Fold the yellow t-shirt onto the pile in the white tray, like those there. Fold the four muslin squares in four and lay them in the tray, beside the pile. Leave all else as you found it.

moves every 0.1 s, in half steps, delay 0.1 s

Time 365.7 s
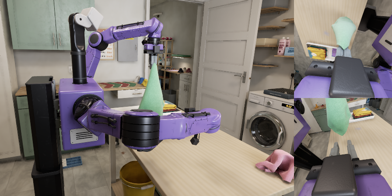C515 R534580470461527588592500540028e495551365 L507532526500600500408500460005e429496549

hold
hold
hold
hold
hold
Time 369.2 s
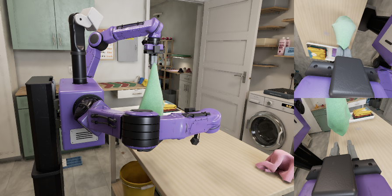C515 R534580470461527588592500540028e495551365 L507532526500600500408500460005e429496549

hold
hold
hold
hold
hold
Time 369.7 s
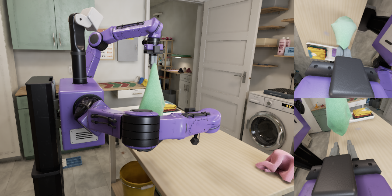C515 R534580470461527588592500540028e495551365 L507532526500600500408500460005e429496549

hold
hold
hold
hold
hold
hold
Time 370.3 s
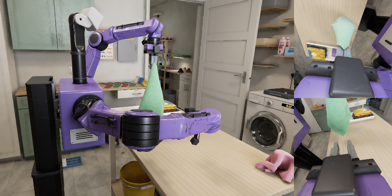C515 R534580470461527588592500540028e495551365 L507532526500600500408500460005e429496549

hold
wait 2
L487496483500508500500e497504514
L471492467500516500500e495504521
R498498499 L461490453500530500500e495506528
L456488449500540500500e496506530
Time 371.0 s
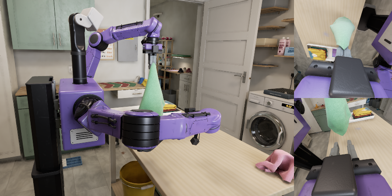C515 R535580470461527588592500540028e495552365 L504531522500600500406500467005e428496552

L455488446500546500500e502508530
L458490450500552500500e509512530
R501500503500496500500 L470492464499568502500e519518532
R502498507500492500500 L481496481499586502500e527522532
R504496512499486502500 L494498494499600502500e533526534
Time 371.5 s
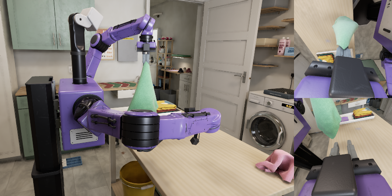C515 R534580470461527588591499541028e495551365 L497529513500600500400500501005e429498557

R505496516499480502500 L498500499500606500500e535530533
R504494520500478500500 L499500502500608500500
R503494522502476501500 L500500500500608500500
R500494523502476501500 L500500500500610500500
R499494523502474501500 L500498500500610500500
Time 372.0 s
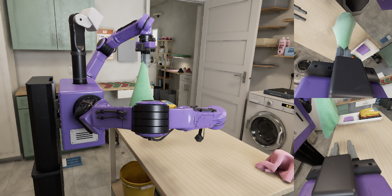C515 R535579473447527581584500555028e503546374 L496529513500600500432500574005e437505564

R498494525500474500500 L500500500500610500500
R495494526500474500500 L500500500500608500500
R493494525499476502500 L500500500500608500500e520518509
R492494525501476503500 L500500500500608500500e509506503
R491492526502476501500 L500500500502610501500e502500501
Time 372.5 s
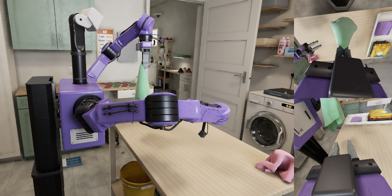C515 R535578478435527571574501567028e509544383 L497529513500600500494500600005e442510566

R489494526502476501500 L498500499500610500500e498498499
R488494528500476500500 L500500500500610500500e498498499
R486494529499476502500 L499500502500610500500e500500500
R485494531500476500500 L499498502500610500500e504502501
R485494533502476501500 L500500500500610500500e508506503
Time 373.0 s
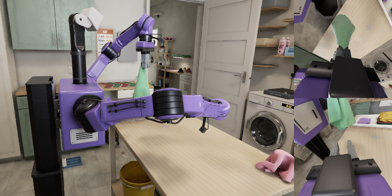C515 R533577483424526559562501579028e514544394 L496529513500600500565500576005e442509566

R484494535502476501500 L500500500500610500500
R482496534501474503500 L498500499500610500500
R481496536501474503500 L500500500502610501500
R479496535499476502500 L500500500502608501500
R480494533500478500500 L500500500502598501500
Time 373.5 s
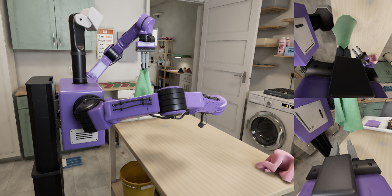C515 R529576491413524544545500589028e519545408 L496529513500600500600500502005e447514568

R481496530500480500500 L500500500499584502500
R483496524502484501500 L500500500500566500500
R487498519502488501500 L500500500500550500500
L500500500500530500500
R496498505
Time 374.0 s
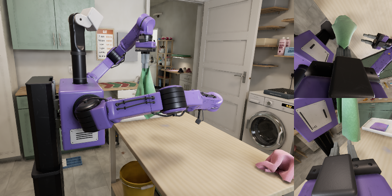C515 R526575495409524534535500594028e520546416 L497529513500600500591500458005e450517568

hold
L498498499500502500500
hold
hold
L500500500
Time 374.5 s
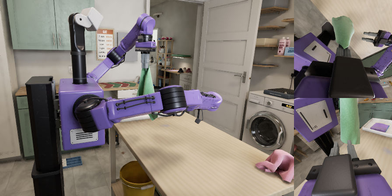C515 R526575496409524534535500594028e520546416 L496529513500600500590500456005e450517568

hold
hold
hold
hold
hold
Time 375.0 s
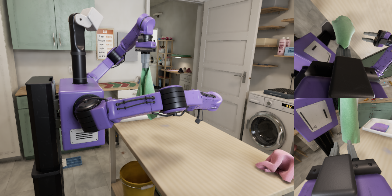C515 R526575496409524534535500594028e520546416 L497529513500600500590500456005e450517568

hold
hold
hold
hold
hold
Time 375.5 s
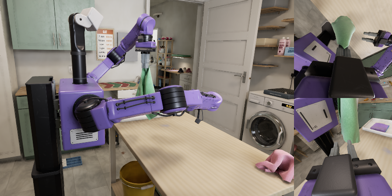C515 R526575496409524534535500594028e520546416 L497529513500600500590500456005e450517568

hold
hold
hold
hold
hold
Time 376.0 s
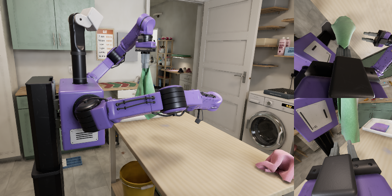C515 R526575496409524534535500594028e520546416 L497529513500600500590500456005e450517568

hold
hold
hold
hold
hold
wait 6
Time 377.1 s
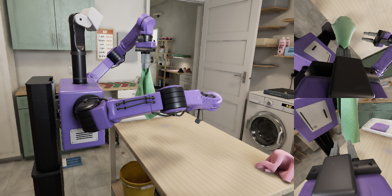C515 R526575496409524534535500594028e520546416 L497529513500600500590500456005e450517568

hold
hold
hold
hold
hold
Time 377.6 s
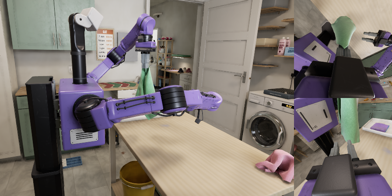C515 R526575496409524534535500594028e520546416 L497529513500600500590500456005e450517568

hold
hold
R498500499500502500500 L500500500500494500500
R497500497500504500500 L501500503500484500500
R498502495500508500500 L501500503500472500500
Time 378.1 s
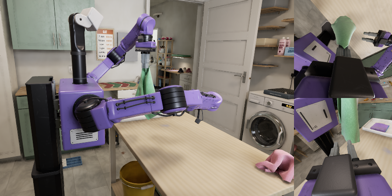C515 R526575496409524535536500593028e520546415 L497529513500600500590500457005e450517568

R498502495500510500500 L502498505500462500500
R498504495500510500500 L502498505500456500500
R496504492500512500500 L504500506500454500500
R496504492500512500500 L504500506500454500500
R496504492498512499500 L504500506500452500500
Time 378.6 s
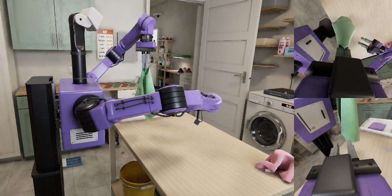C515 R525576494412524541542500591028e519544410 L497529514500600500598500483005e448515568

R498502493498512499500 L504500506500452500500
R498502493500512500500 L504498506501452498500
R498504495500512500500 L504500506501454498500
R496504492500514500500 L504500506500454500500
R496504492500514500500 L504500506500454500500
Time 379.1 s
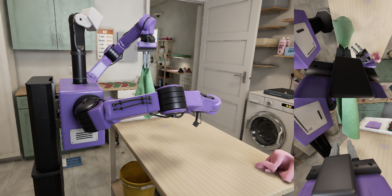C515 R525576493416524548549500587028e518543404 L498529515500600500599500515005e445512568

R496504492500514500500 L506500506500452500500
R496502492500514500500 L506498506501452498500e491490497
R498502493500514500500 L506500508500454500500
R498502495500512500500 L504500508500458500500
R498504495500512500500 L504500506500462500500
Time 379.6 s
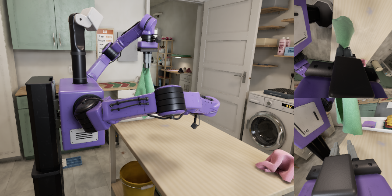C515 R524577492420524555557500582028e516542399 L499529516500600500590500544005e443510567

R498502495 L502498505500470500500
R499502496500508500500 L503498503500478500500
L501498503500486500500
hold
L500500500
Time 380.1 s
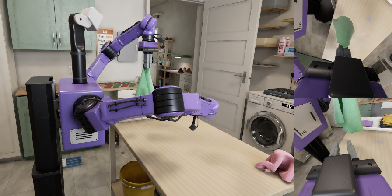C515 R524578491424524560562500578028e514542395 L500529517500600500579500561005e442509566

hold
hold
hold
hold
hold
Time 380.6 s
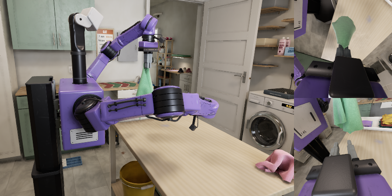C515 R524578491424524560562500578028e514542395 L500529517500600500578500562005e441508566

hold
hold
hold
hold
hold
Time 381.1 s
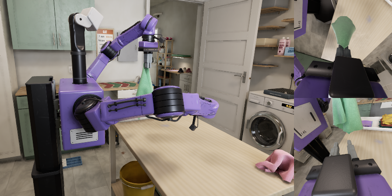C515 R524578491424524560562500578028e514542395 L500529517500600500578500562005e441508566

hold
hold
hold
hold
hold
hold
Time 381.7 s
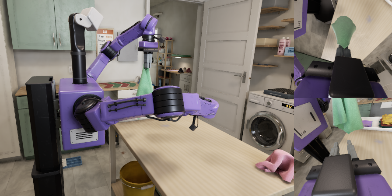C515 R524578491424524560562500578028e514542395 L500529517500600500578500562005e441508566

hold
hold
hold
hold
hold
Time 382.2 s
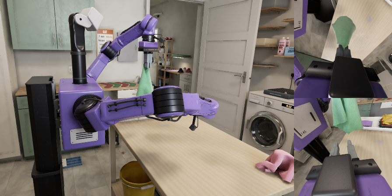C515 R524578491424524560562500578028e514542395 L500529517499600500578500562005e441508566

hold
hold
hold
hold
hold
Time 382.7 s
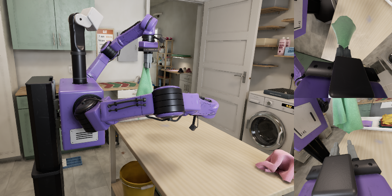C515 R524578491424524560562500578028e514542395 L500529517500600500578500562005e441508566

hold
hold
hold
hold
hold
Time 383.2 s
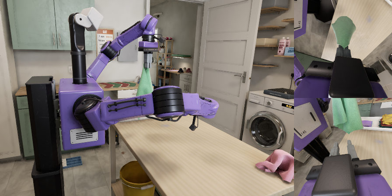C515 R524578491424524560562500578028e514542395 L500529517500600500578500562005e441508566

hold
hold
hold
hold
hold
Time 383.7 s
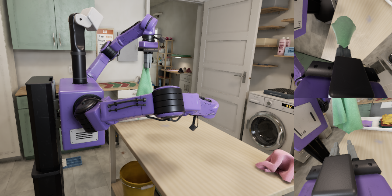C515 R524578491424524560562500578028e514542395 L500529517500600500578500562005e441508566

hold
hold
hold
hold
hold
hold
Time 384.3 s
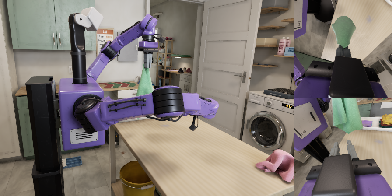C515 R524578491424524560562500578028e514542395 L500529517500600500578500562005e441508566

hold
hold
hold
hold
hold
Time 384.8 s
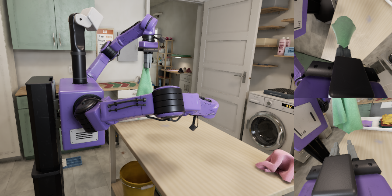C515 R524578491424524560562500578028e514542395 L500529517500600500578500562005e441508566

hold
hold
hold
hold
hold
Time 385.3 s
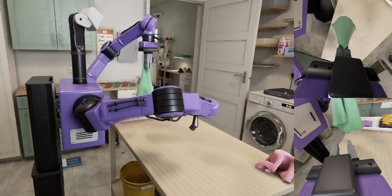C515 R524578491424524560562500578028e514542395 L500529517500600500578500562005e441508566

hold
hold
hold
hold
hold
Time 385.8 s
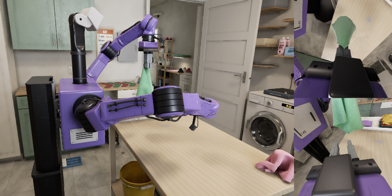C515 R524578491424524560562500578028e514542395 L500529517500600500578500562005e441508566

hold
hold
hold
hold
hold
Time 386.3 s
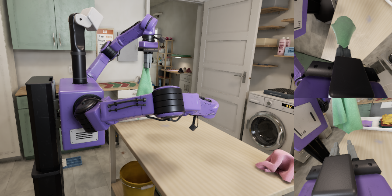C515 R524578491424524560562500578028e514542395 L500529517500600500578500562005e441508566

hold
hold
hold
hold
hold
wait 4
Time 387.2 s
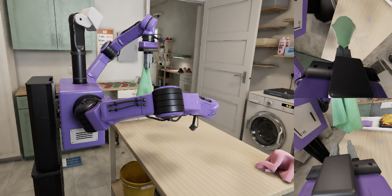C515 R524578491424524560562500578028e514542395 L500529517500600500578500562005e441508566

hold
hold
hold
hold
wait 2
R498500499502502501500 L500500500500492500500
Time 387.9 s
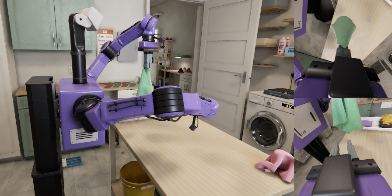C515 R524578491424524560562500578028e514542395 L500529517500600500578500562005e441508566

R498502499503504503500 L502500501500482500500
R498506499504506506500 L502498501500470500500
R500508500506508506500 L504498501501460498500
R500508500508510509500 L504496501501452498500
R499508502509510510500 L503498503501448498500
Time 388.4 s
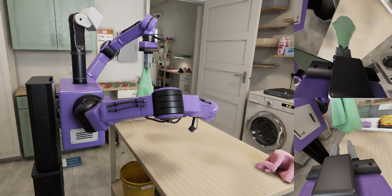C515 R524579491426520564565500576028e514544393 L500529517500600500567500574005e440507565

R501508503509510510500 L503496503500448500500
R501508503510510508500 L505498504500450500500
R501508504509510510500 L506496502500450500500
R501508504509512510500 L506498502500448500500
R501508504509512510500 L504496501501448498500
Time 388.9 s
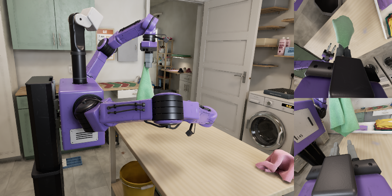C515 R524580491429512569570499572028e514547391 L501528518500600500540500592005e437504562

R499508504508512509500 L504496501501448498500
R501506504510510508500 L503496503501448498500
R500506506510510508500 L505498504498448499500e492492487
R499506510510512508500 L505498504498450499500
R498506512509512510500 L506498502500450500500
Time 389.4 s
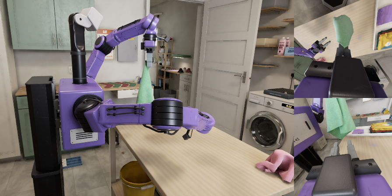C515 R524581492434503575575499566028e513550388 L502528518500600500505500600005e434501559

R497504516512512508500 L506496502500450500500
R496504518512512508500 L504496501500448500500
R495504521512512508500 L504496501500448500500
R493504525510512508500 L503496503501448498500
R492504529510512508500 L505498504500448500500
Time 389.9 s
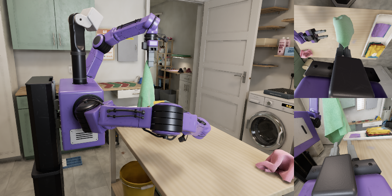C515 R523582495440493580580499560028e513553387 L503527519500600500470500595005e433499555

R492504529510512508500 L505498504500450500500
R493504527510512508500 L504498501500454500500
R494504523510510508500 L504496501500460500500
R494502519508508507500 L502498501500468500500
R495502515 L502498501500474500500
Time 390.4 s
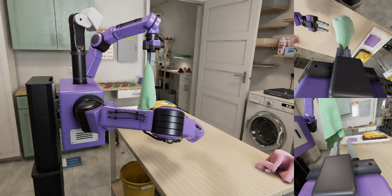C515 R522583501448484584585500553028e515557388 L504527519500600500438500578005e431497550

R497500509503504503500
R498500506
hold
hold
hold
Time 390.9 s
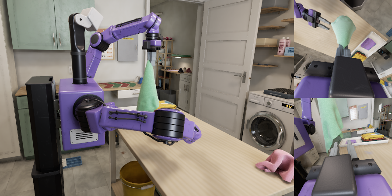C515 R521583503450481584586500551028e515558389 L505527519500600500431500572005e430497549

hold
hold
hold
hold
hold
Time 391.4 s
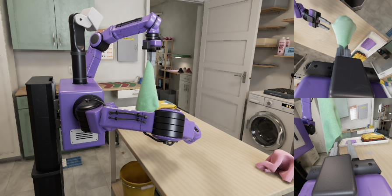C515 R521583503450481584586500551028e515558389 L505527519500600500431500573005e430497549

hold
hold
hold
hold
hold
